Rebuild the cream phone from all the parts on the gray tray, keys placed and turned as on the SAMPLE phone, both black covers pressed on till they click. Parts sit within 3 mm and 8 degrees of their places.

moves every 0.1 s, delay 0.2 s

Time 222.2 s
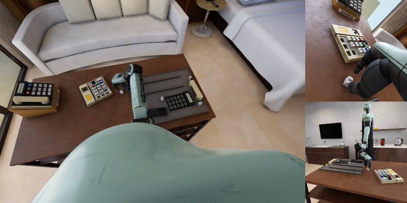C561 R441698389495600503406495533014t519533649i520580650m508552585r487549578e486650298 E480560

hold
R500497500500501500500t500497500i500503500
R500492500500503500500
R500492500500508500500
R500496500500515500500
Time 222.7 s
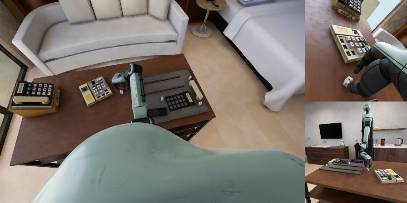C561 R441697389495600502406495533015t519532649i520580650m508552589r487548580e486650298 E480560

R499500499500521500500
R499500499500524500500
R500500499500526500500
R499500499500528500500
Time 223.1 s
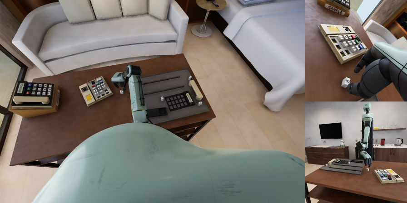C561 R441695389496600503415495553019t519530649i520583650m508552589r487548580e485654292 E480560

R499501499500528500500
R499500500501528499500
R499500500501528499500
R499500499500528500500
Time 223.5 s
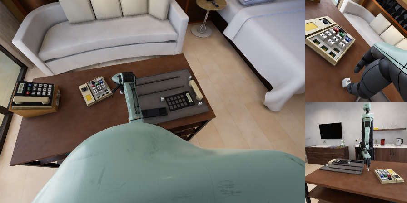C561 R441695389497600504444495583019t519530649i520583650m508552589r487548580e484658283 E480560

R500500499500528500500
R500500500500528499500
R499501500500526499500
R499500500500523499500
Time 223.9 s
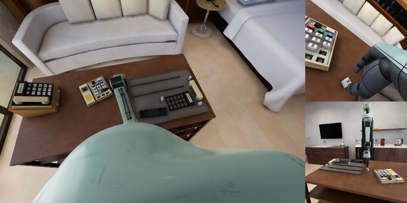C561 R441695389499600505485495599019t519530649i520583650m508552589r487548580e480659279 E480560

R499500500500519499500
R500501500500516500500
R500504500500512500500
R500508500500506499500
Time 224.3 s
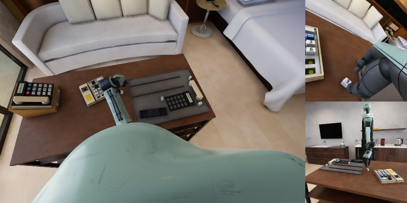C561 R441695389501600505521495598019t519530649i520583650m508552589r487548580e476658280 E480560

R500508499499502499500
R500505499
R500501500500500500500
hold
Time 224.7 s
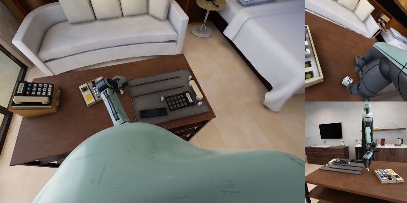C561 R441698389502600504532495595019t519530649i520583650m508552589r487548580e474657281 E480560

hold
R499509501t500505500i500498501
R499518501t500509500i500494501
R500518501t500511500i501491500
R500513501t500505500
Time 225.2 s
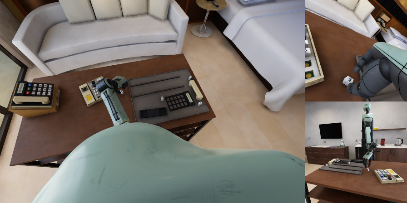C561 R441700389502600504532495595018t519531649i520583650m508552589r487548580e474657281 E480560

R500507500t500505500i501493500
Rt500503499i500496499
Rt501508497i501492497m500500497r500501497
Rt501512496i502488496m500500496r500500496
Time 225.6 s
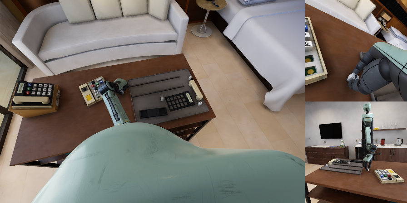C561 R441706389502600504532495595004t520540649i521574650m508552589r487548580e474657281 E480560

hold
Rm500500496r500500497
Rm500500496r500500497
Rm500500496r500500497
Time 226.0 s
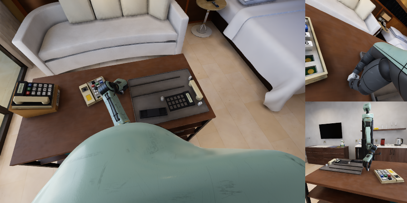C561 R441706389502600504532495595002t519541648i522571650m508552586r487548576e474657281 E480560

R500498500m500500496r500501497
R500494500m500500496r500501497
R500487500
R498479500500498500500m500501497r500501497
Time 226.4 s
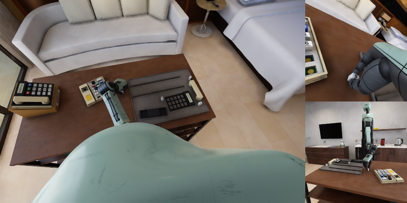C561 R441706389502600504532495595002t519541648i522571650m508553581r487549572e474657281 E480560

R490472500502492497500
R482470501504485495500
R473478501506479493500t502512496m500501499r500502498
R467489501508474493500
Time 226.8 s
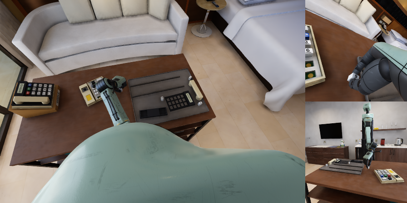C561 R439697389503600506527493596002t519541648i522571650m508553577r487550569e474657281 E480560

R465497500509472493500
R466500500510473494500
R467501500510475496500
R471504499509477498500
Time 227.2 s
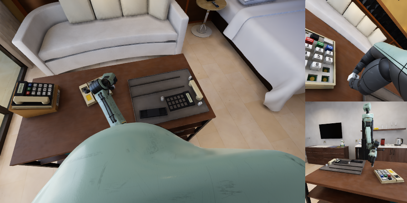C561 R426690391510598519488482598002t519542648i522572650m508554576r487552567e472657279 E480560

R477512499507481499500
R484518499505487500500
R492519500503493501500
R498517500
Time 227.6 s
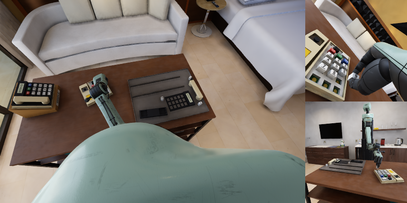C561 R412692391506594535455471585002t519542648i522572650m508554576r487552567e473658276 E480560

R500510500
hold
hold
R501503500501501501500
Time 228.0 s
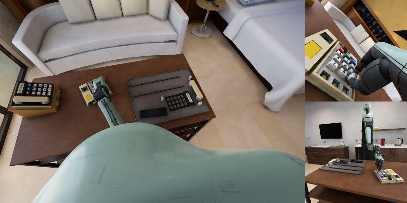C561 R410699391503593538450469581002t519542648i522572650m508554576r487552567e474659275 E480560

R501507499502502502500
R500507499
R500505500
R500503500
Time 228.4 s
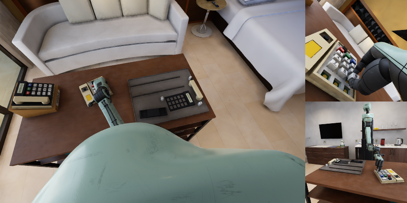C561 R410700391502592539452467581002t519542648i522572650m508554576r487552567e474659274 E480560

R500501499
R500500498
R500501498498500500500t502510497i501489496
R501501501494500503500
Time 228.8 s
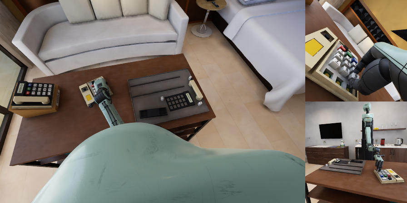C561 R410702391502592539452467581002t519542648i522572650m508554576r487552567e474659274 E480560

R502502503490499506500
R503502505488499507500
R503502505488499507500
R502501503493499505500
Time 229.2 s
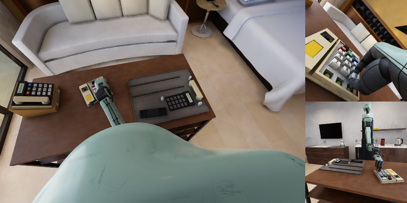C561 R410702391498595531453471584002t519542648i521572650m508554576r487552567e474659276 E480560

hold
hold
R500501500t502509498i501492498
R500502500t501503499i501497499
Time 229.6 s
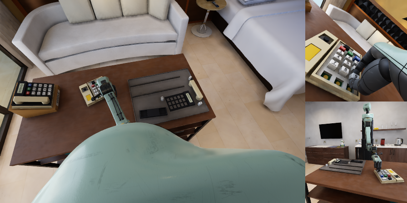C561 R411703392490597521454477586003t519541648i521571649m508554576r487552567e475657280 E480560

Rt500499500i500501500
R500501500499500501500
Rt500499500
R500499500500500500500t501498500i500500499
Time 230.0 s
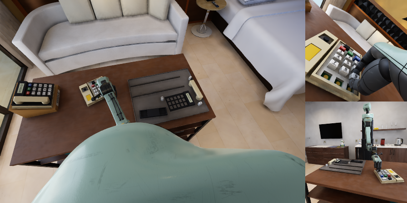C561 R411703392490597521454477586004t519541648i521573650m508554576r487552567e475657280 E480560

R500496500t500496500i499502500
R500493500t501491500i499508500m500498503r500498504
R500487500t500489500i498511500m500499504r500498506
R500482500t500490500i499509500m500499509r500499507
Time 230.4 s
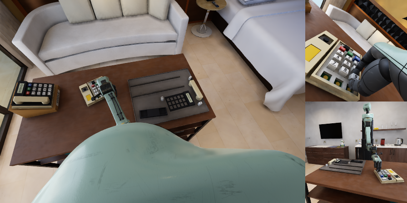C561 R411702392490597520454477586008t519538648i521575649m508554576r487552567e475657280 E480560

R501479501m500501506r500499507
R506479501500501499500m499500507r500499506
R520482504500504499500m499499504r500498505
R535487507499508498500m500499504
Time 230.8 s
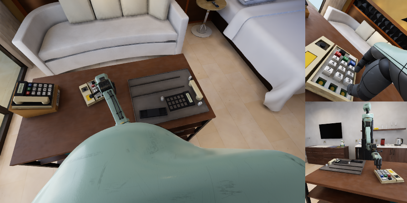C561 R411694392490597521454477586023t519527648i520585650m508553584r487550576e475657281 E480560

R549493510499511498500
R557498512499512498500
R560501512498513497500m500500501
R560500513498513497500
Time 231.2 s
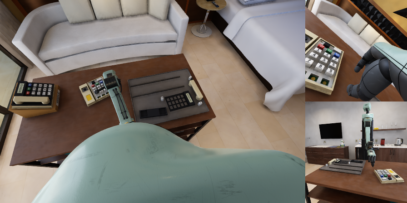C561 R429689395495598521466479591023t519526648i520585650m508552589r487548580e478658280 E480560

R560500513498514497500
R560501513498514497500
R560500514498514497500
R560500514498514496500
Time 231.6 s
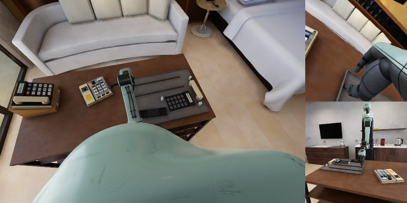C561 R456689400502598518484483597023t519526648i520585650m508552589r487548580e484659280 E480560

R560500514498514497500
R560500514498514497500
R560500514498513497500
R560500514498513497500
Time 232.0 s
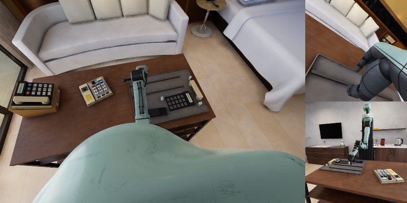C561 R484690406509599513505486599023t519526648i520585650m508552589r487548580e489658284 E480560

R560500515498513498500
R560499515498513498500
R560499514498512498500
R560500514498512498500
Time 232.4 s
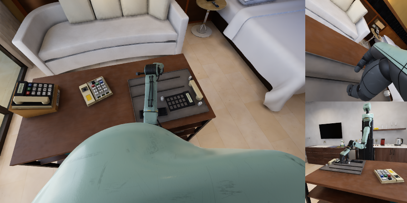C561 R511690411513599507524490596023t519526648i520585650m508552589r487548580e495654292 E480560

R561500513498512498500
R561499513498511498500
R560499512498511499500
R559500511498511499500
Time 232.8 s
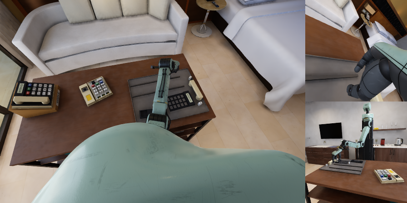C561 R538690416516599501541493591023t519526648i520585650m508552589r487548580e503648302 E480560

R555500509499510498500
R549502507499508499500
R539507506499506499500
R528513505500504499500
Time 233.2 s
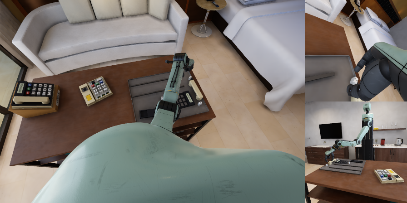C561 R564690420516599495555496583023t519526648i520585650m508552589r487548580e514637312 E480560

R514516502501502499500
R504515501501501499500
R500509501
hold
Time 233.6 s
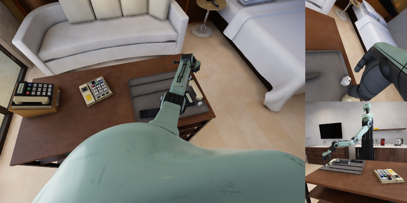C561 R574696421516599493560496580023t519526648i520585650m508552589r487548580e521629318 E480560

hold
R500509500
R501517501t500504500i500496500
R502516500t500507501i500493501
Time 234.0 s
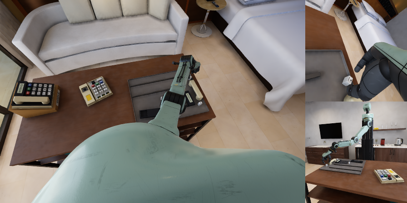C561 R575698421516598493560495580023t519526648i520585650m508552589r487548580e521629319 E480560

R502511500t500510501i501490501
R501506499t500507500i500496500
R500502499t501505499i501494499m500501500r500500499
Rt500500499r500501500
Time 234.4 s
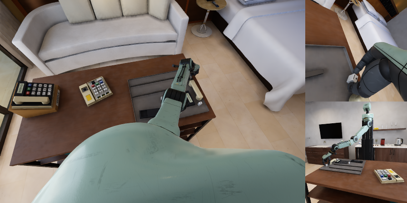C561 R575704421516598493560496580012t519534649i520578651m508552589r487548580e522626321 E480560

Rt500503500
Rt500503499i500497499
Rt501508498i501494498m500500497r500500497
Rt501512497i501489497m500500496
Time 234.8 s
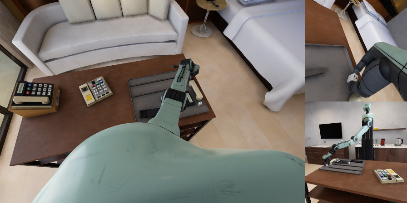C561 R576704421516598493560495580009t520536649i521575650m508553589r487549580e522626321 E480560

Rt501511497r500500496
R500498500t501511497i502489497m500500496r500500497
R500495500m500500496r500500497
R500487500m500500496r500500497
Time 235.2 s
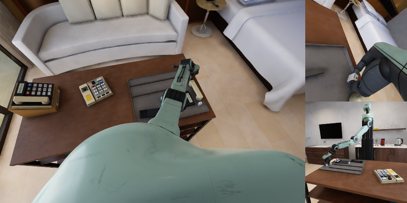C561 R575704421516598493560495580007t520538648i521574650m508553585r487549576e522626321 E480560

R499479500m500500496r500501497
R495470499500498499500
R489465498499496499500m500500497r500501497
R477471496499493499500m500500497r500501497
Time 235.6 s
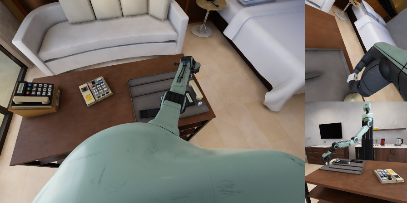C561 R575697421517598494560495580007t520538648i521574650m508553580r487550572e521628319 E480560

R465482494500488499500
R457490492500485499500m500501498r500501498
R449495490500482498500
R441499488501479498500
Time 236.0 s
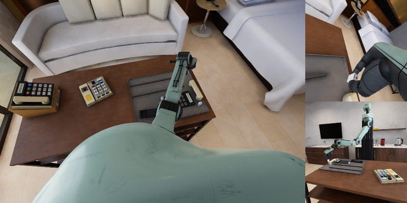C561 R564686419519598497547494588007t520538648i521574650m509553577r487551569e516637312 E480560

R438501486501477498500
R438501484501477498500
R439502483501476498500
R439502483502475498500
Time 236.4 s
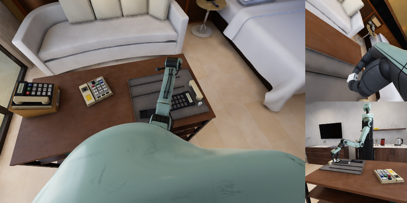C561 R538685415524597505517490598007t520538648i521574650m509554576r487551568e506648301 E480560

R439501482502474499500
R440501481502473499500
R441501481502472500500
R441502481503472500500
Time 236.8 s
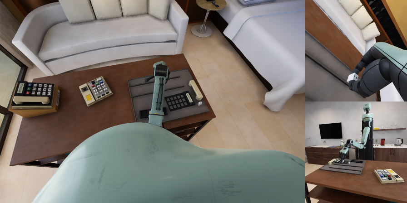C561 R511685408523596518478487597007t520538648i521574650m509554576r487551568e499656288 E480560

R441502481503471500500
R442501480503470501500
R443501480503470501500
R443501481503470502500
